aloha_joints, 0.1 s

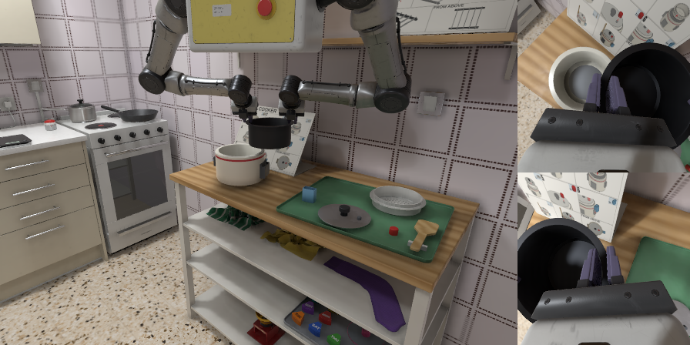R joints 42 19 -91 114 -3 -85 -99, 399 28 1131, 69 17 -71, 24 -97 0, 13. L joints 28 48 -82 132 -11 -93 -84, 351 201 1130, 68 17 -71, 24 -97 0, 13. Torso joints 671. Base. Camera -799 -370 1372, 85 39 -35, 41 -91 0
[0.490, 0.836, -1.433, 2.310, -0.185, -1.623, -1.467, 0.14, 0.738, 0.335, -1.595, 1.995, -0.045, -1.491, -1.726, 0.14, 0.671, 0.000, 0.000, 0.000]

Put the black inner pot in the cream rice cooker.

[0.446, 0.963, -1.399, 2.355, -0.188, -1.616, -1.383, 0.00, 0.770, 0.215, -1.603, 1.902, 0.003, -1.439, -1.785, 0.00, 0.672, 0.000, 0.000, 0.000]
